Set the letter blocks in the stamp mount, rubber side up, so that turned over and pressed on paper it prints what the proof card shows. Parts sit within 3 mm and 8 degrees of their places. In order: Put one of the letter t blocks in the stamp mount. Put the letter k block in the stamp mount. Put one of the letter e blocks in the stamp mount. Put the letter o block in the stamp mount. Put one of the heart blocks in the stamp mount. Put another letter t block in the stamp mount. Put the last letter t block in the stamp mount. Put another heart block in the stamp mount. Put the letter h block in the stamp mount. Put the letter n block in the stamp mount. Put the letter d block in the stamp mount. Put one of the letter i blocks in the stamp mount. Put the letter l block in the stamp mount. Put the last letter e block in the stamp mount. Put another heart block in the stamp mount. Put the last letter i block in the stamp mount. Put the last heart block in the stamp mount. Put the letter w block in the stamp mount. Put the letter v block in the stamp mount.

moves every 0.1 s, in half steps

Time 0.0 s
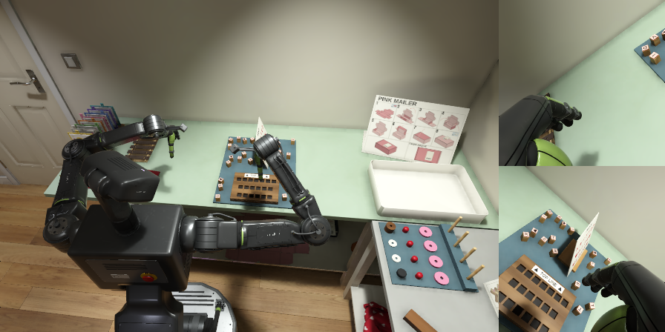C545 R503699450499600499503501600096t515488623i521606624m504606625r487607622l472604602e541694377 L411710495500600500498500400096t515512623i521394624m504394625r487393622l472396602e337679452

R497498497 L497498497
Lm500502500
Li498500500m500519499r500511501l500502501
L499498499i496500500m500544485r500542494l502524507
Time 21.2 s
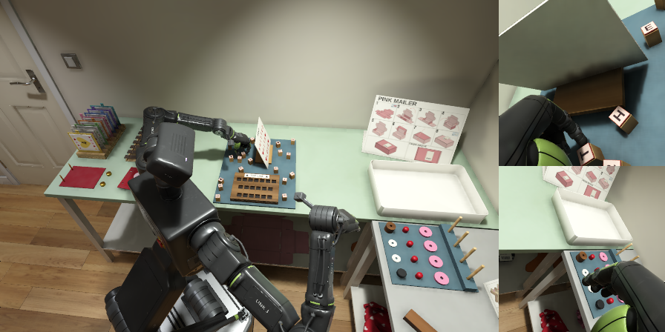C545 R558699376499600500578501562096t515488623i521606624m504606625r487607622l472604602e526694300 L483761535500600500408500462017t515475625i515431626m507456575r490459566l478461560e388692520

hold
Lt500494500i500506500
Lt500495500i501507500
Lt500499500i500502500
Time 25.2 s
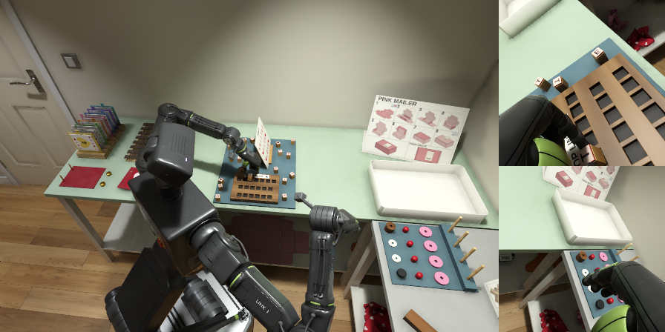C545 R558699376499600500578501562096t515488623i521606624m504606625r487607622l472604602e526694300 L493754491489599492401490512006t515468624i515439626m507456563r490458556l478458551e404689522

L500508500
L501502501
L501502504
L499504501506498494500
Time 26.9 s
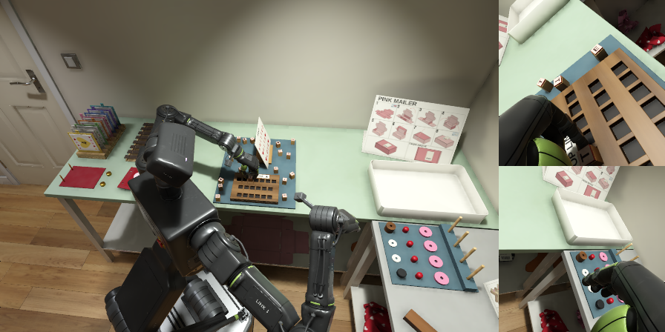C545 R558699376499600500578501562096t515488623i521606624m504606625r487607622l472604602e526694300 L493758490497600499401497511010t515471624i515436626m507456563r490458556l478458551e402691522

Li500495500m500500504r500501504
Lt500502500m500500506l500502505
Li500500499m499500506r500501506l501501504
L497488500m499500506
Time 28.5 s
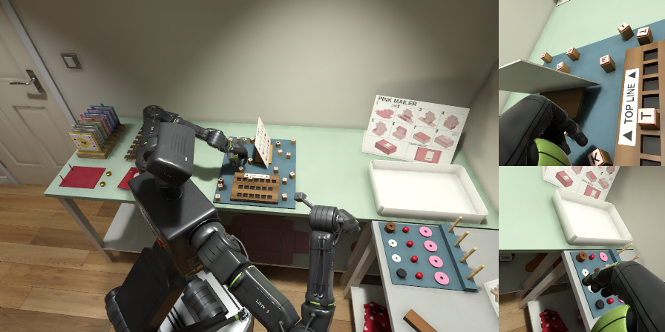C545 R558699376499600500578501562096t515488623i521606624m504606625r487607622l472604602e527695300 L481753507500600500413500450015t515475624i515432626m506456574r490460566l478460559e388691520

hold
L499504504500498500500
L500512511
L500522508
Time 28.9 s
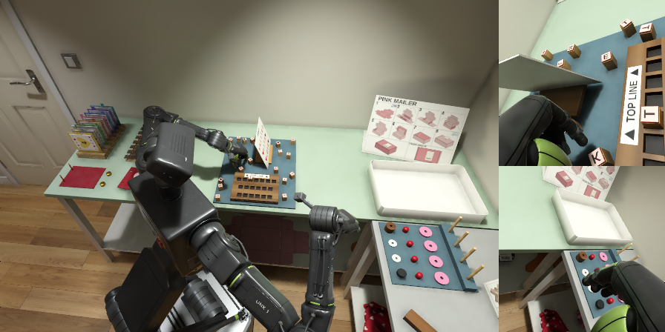C545 R558699376499600500578501562096t515488623i521606624m504606625r487607622l472604602e527695300 L481755509499600500414500449015t515475624i515432626m506456574r490460566l478460559e388691520

L499528504
L499526501
L500520500
hold
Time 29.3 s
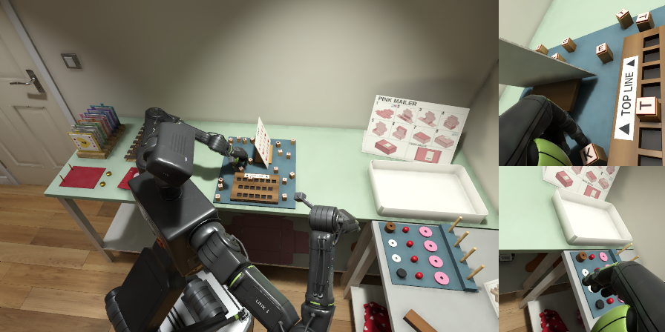C545 R557699376499600500578501562096t515488623i521606624m504606625r487607622l472604602e527695300 L481761509499600500414500449015t515475624i515432626m506456574r490460566l478460559e389693521

hold
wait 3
Lt500495500i500506500
hold
Lt500495500i500506500
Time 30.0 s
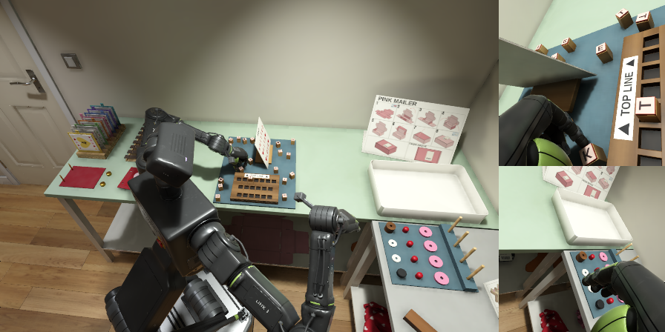C545 R558699376499600500578501562096t515488623i521606624m504606625r487607622l472604602e526695300 L481761509500600500414500449010t515471624i515436626m506456574r490460566l478460559e389694521

Lt500496500i500506500
Lt500500499i500503499
Lt500494498i501508497m500500499r500500499
Lt501488497i502512496m500500497r500500497l501500498
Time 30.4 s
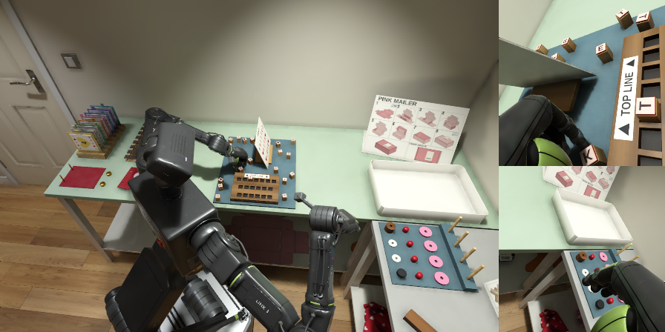C545 R558699376499600500578501562096t515488623i521606624m504606625r487607622l472604602e526695300 L481761509500600500414500449009t515471624i515439626m506456574r490460566l478460559e389694521

Lt501484496i502513496
L497486500t502485496m500500497r500500497l501500497
L499462501i502514495m500500497r500500497
L501442490501510499500m500500497l501500498
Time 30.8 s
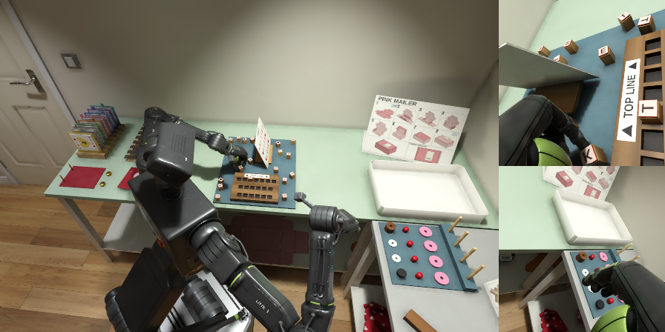C545 R558699376499600500578501562096t515488623i521606624m504606625r487607622l472604602e527695300 L481757509500600500414500449007t515469624i515439625m506456570r490460562l479460556e388692520

L504434470501526499500m500500497r500500497l500500498e490474499
Re499498499 L509442453500542500500e497472497
L515462442500558500500m500500497r500499497l500500498e508480500
L520482439500568500500e514490503
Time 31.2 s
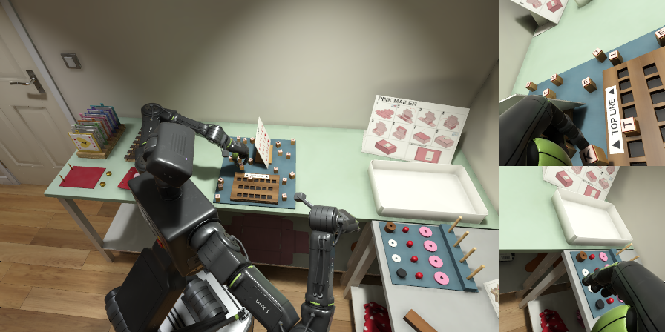C545 R557699376499600500578501562096t515488623i521606624m504606625r487607622l472604602e526694300 L483746501500600501404501471007t515469624i516440625m506456567r490460560l479460554e388687520

L525492443499570501500m500500497r500499498l500499498e528492505
L529500450499570501500e545494505
L535500456499572501500m500500497r500499498
L536500463500572503500
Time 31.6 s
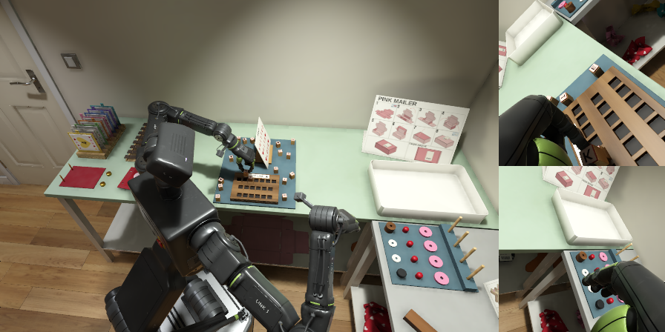C545 R557699376499600500578501562096t515488623i521606624m504606625r487607622l472604602e526694300 L490745488499600500405499530007t515469624i516440625m506456564r490459557l478459552e397686522

L541498470500572503500m500499499r500499499l500499499
L545498477500572506500
L548498482500572506500r499498499
L552500489500572506500
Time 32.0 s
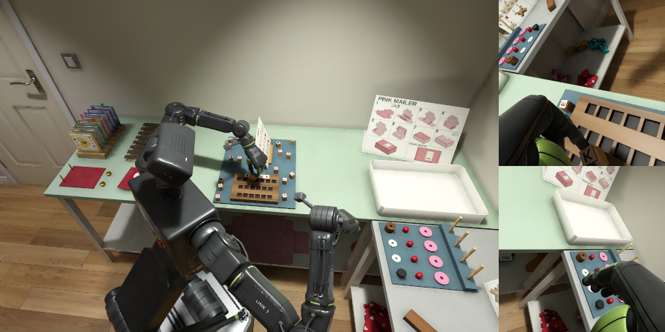C545 R558699376499600500578501562096t515488623i521606624m504606625r487607622l472604602e526694300 L500745483496600502434496575007t515469624i516440625m506455563r490458556l478458551e416688521

L555504498501572504500e614516471
L557506505501570504500e617510460
L560510510503566506500e619508446
L554512513503558506500
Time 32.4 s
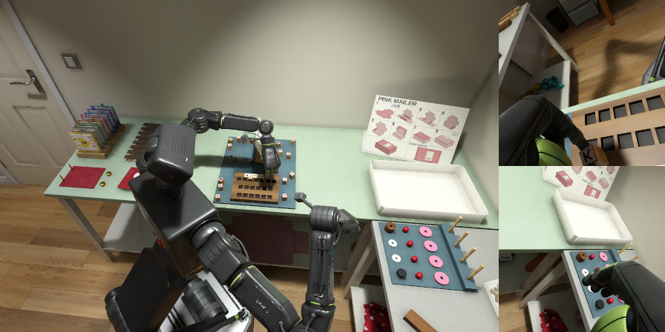C545 R558699376499600500578501562096t515488623i521606624m504606625r487607622l472604602e526694300 L513747484493600505481493598007t515469624i516440625m506455563r490457556l478458551e441691512

L545516516504548504500
L533520515503536503500
L520522511501524501500
L510518507501512501500
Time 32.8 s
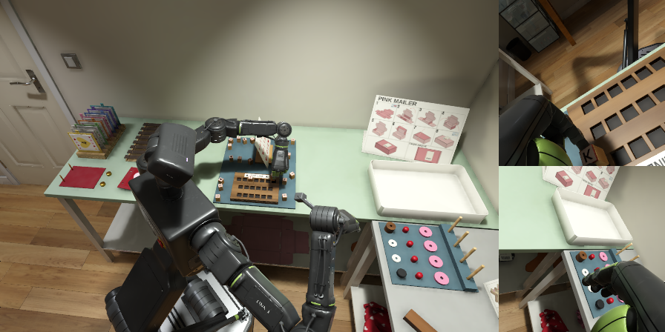C545 R558700376499600500578501562096t515488623i521606624m504606625r487607622l472604602e526694300 L521751486492599508510492599007t515469624i516440625m506455563r490457556l478458551e458694500

hold
L497500503
L497498503501500499500
hold
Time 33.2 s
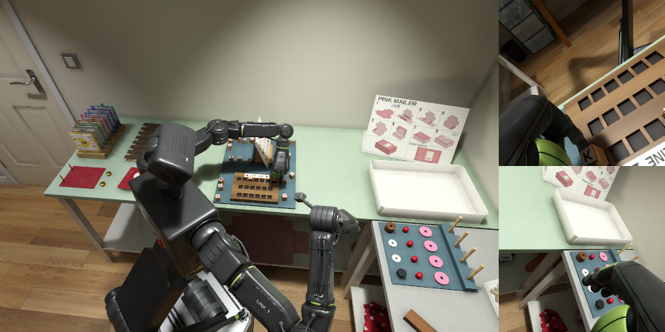C545 R558699376499600500578501562096t515488623i521606624m504606625r487607622l472604602e526694300 L521753487492599509511492599007t515469624i516440625m506455563r490457556l478458551e459695498

L497500500501500499500
L497506500
L497510500504500499500
L499510501
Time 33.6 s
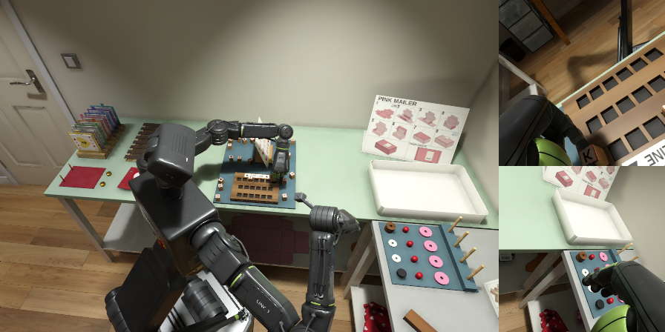C545 R558699376499600500578501562096t515488623i521606624m504606625r487607622l472604602e526694300 L521754487493599510511491599007t515469624i516440625m506455563r490457556l478458551e459696499

L499508501503498497500
L500506497
L500502497
L497502500493500493500
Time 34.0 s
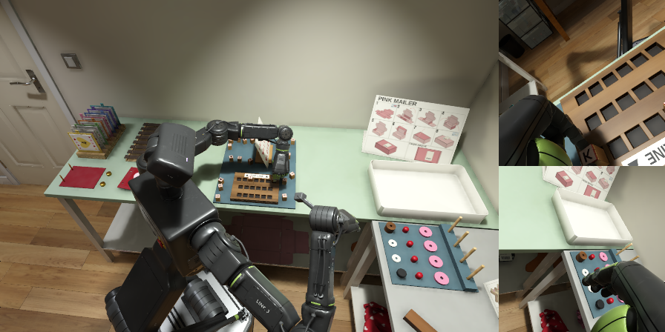C545 R558699376499600500578501562096t515488623i521606624m504606625r487607622l472604602e526694300 L522756487494599512511489599007t515469624i516440625m506455563r490457556l478458551e459696499

L493506504484500487500
L493510507486500489500
L494510506491500494500
L497506503496500496500
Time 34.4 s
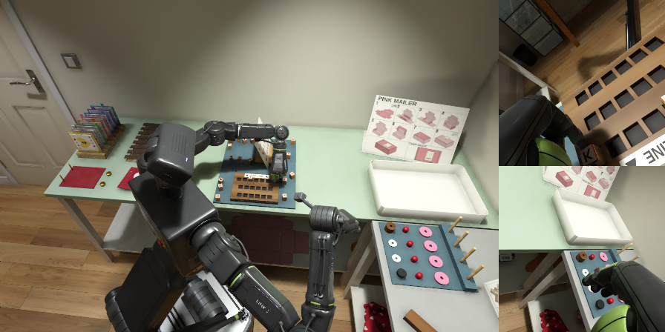C545 R558699376499600500578501562096t515488623i521606624m504606625r487607622l472604602e526694300 L522758487501600503510497599007t515469624i515439625m507455563r490457556l478458551e455699502

hold
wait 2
Lt500491498i501509498
Lt500499500i500502500
Lt500502500i500498500
